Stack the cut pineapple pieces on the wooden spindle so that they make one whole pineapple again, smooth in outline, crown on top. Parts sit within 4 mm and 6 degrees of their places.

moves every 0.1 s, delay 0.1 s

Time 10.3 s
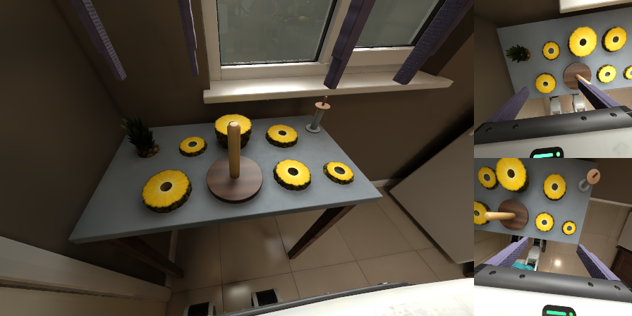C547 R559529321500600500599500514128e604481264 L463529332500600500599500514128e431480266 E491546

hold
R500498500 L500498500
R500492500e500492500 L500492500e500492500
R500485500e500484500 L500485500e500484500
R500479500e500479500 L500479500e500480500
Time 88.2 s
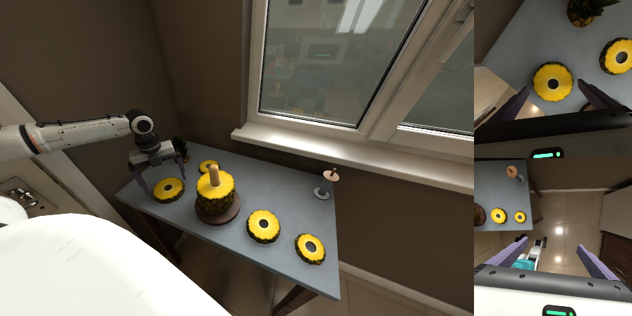C541 R605531259500600500584500446128e602483186 L432623352500600500587500549128e382542297 E533540

L500515500
L500513500
L500511500
L500507500
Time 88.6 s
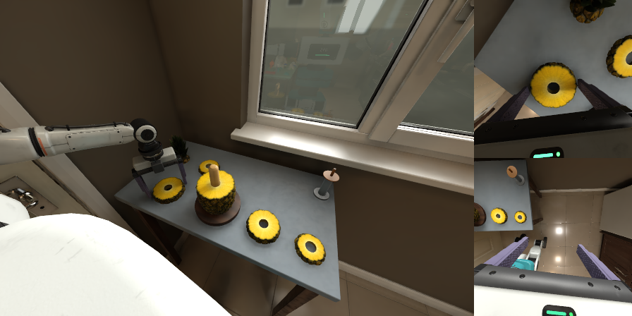C541 R605531259500600500584500446128e602483186 L431629352500600500587500549128e382542299 E533540

hold
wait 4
L501500500
hold
hold
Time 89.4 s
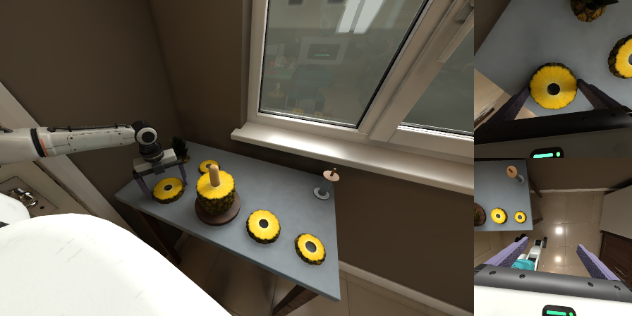C541 R605531259500600500584500446128e602483186 L432630352500600500587500549128e383542299 E533540

hold
L500500500500500500497
hold
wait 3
L500500500500500500497
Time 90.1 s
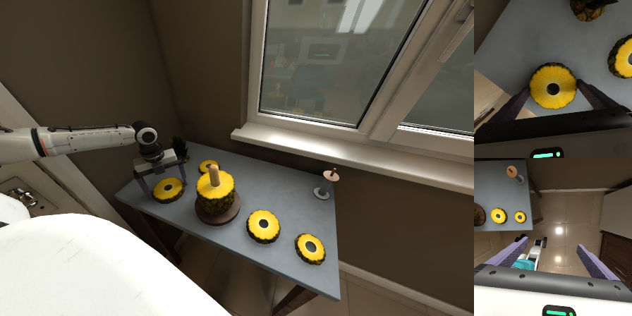C541 R605531259500600500584500446128e602483186 L432630352500600500587500549125e383542299 E533540

hold
L500500500500500500497
hold
L500500500499500500497
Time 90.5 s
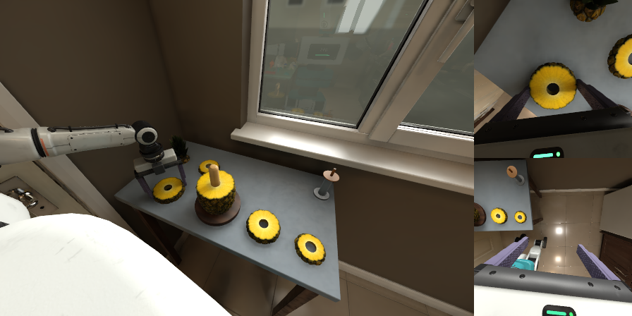C541 R605531259500600500584500446128e602483186 L432630352500600500587500549120e383542299 E533540

hold
L500500500500500500497
L500500500500500500497
L500500500500500500497
L500500500500500500497
L500500500500500500497
L500500500500500500497
L500500500500500500497
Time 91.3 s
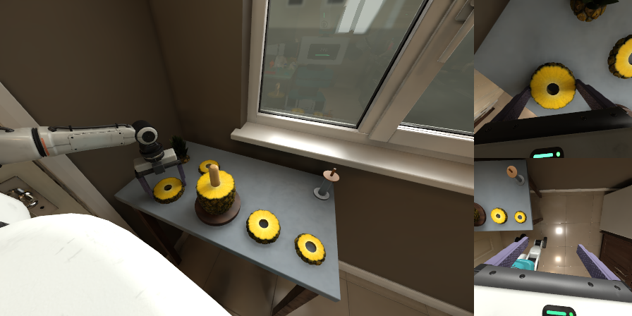C541 R605531259500600500584500446128e602483186 L432630352500600499587500549116e383542299 E533540

L500500500500500500497
L500496500500500500497
L500490501500500500497
L500488501500500500497
L500492500
L500497500500500500497
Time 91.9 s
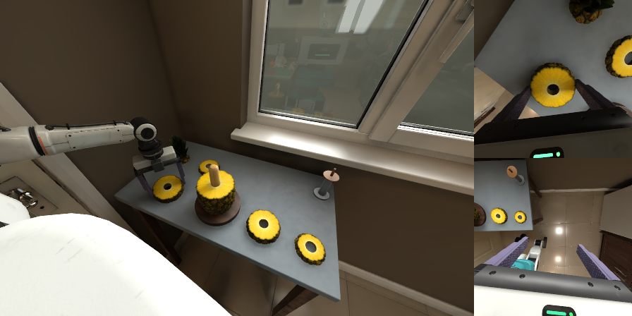C541 R605531259500600500584500446128e602483186 L432627352500600499587500549115e382542299 E533540

hold
L500500500500500500497
hold
hold
L500500499
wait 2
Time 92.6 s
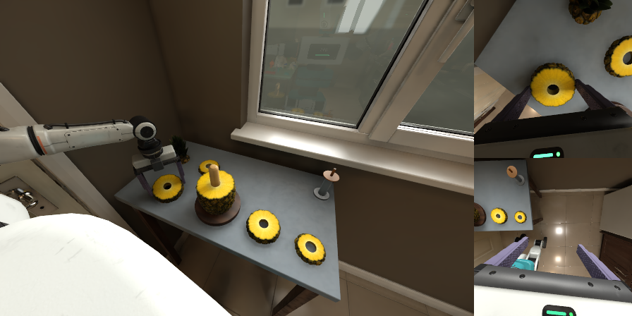C541 R605531259500600500584500446128e602483186 L432627352500600499587500549115e382542299 E533540

L500500500501500500497
hold
hold
hold
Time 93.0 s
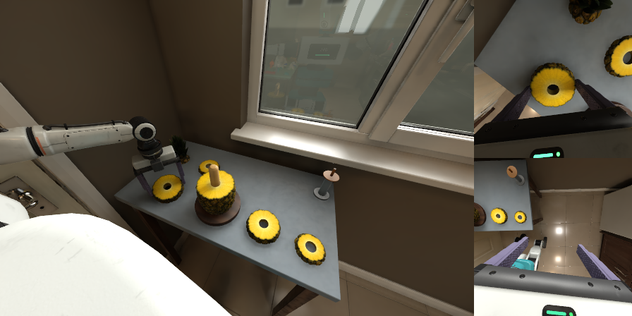C541 R605531259500600500584500446128e602483186 L432627352500600500587500549115e382542298 E533540

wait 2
L500502500
L500506500
L500507499
L500506500
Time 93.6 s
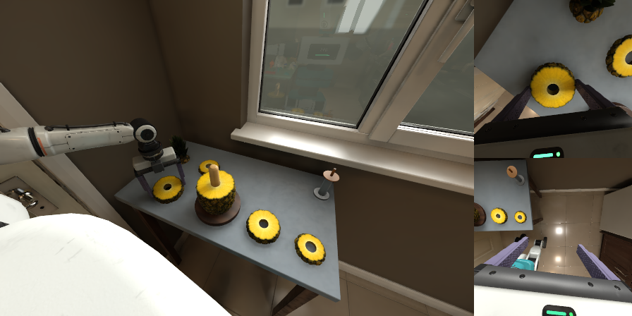C541 R605531259500600500584500446128e602483186 L432629352500600499587500549114e383542299 E533540

L500503500500500500497
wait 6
L500500500500500500495
hold
hold
L501492500500499500505
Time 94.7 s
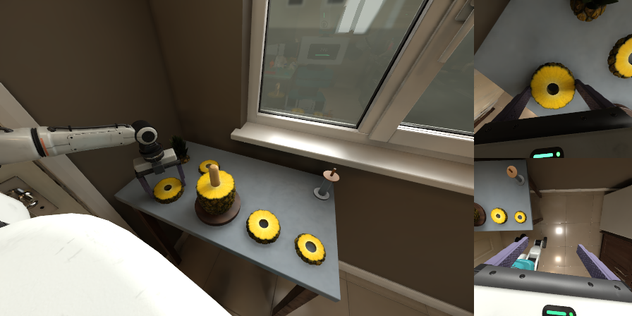C541 R605531259500600500584500446128e602483186 L432630352500600499587500549113e383542299 E533540

L504485500500497500500
L510486500499493499500
L515492500498488497505
L518495500497485496500
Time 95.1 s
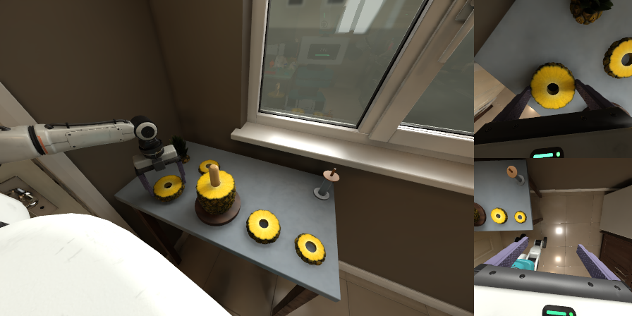C541 R605531259500600500584500446128e602483186 L435626352501600498583500556113e384541300 E533540

L519496500496484496500
L520497500496484496500
L521497500497484496500
L520497500497484496500
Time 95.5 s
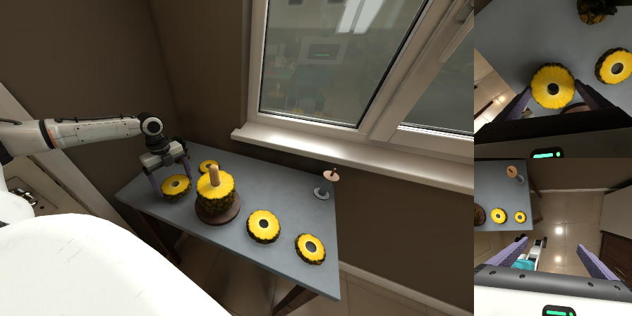C541 R605531259500600500584500446128e602483186 L443624351508599494567499574113e386540304 E533540

L520497500497485496500
L518500499497487497500
L517504497498490497500
L512508497499495498500
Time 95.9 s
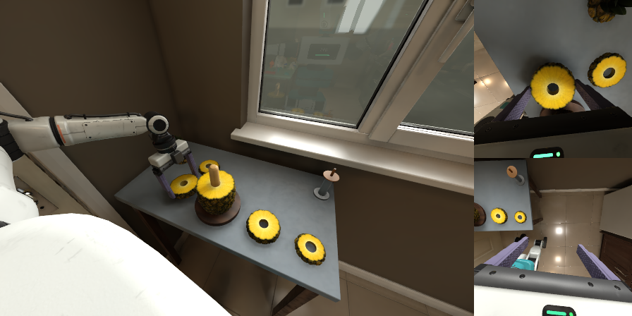C541 R605531259500600500584500446128e602483186 L451624351514599492551500586113e388540306 E533540

L506509497
L502506499500500500500
hold
hold
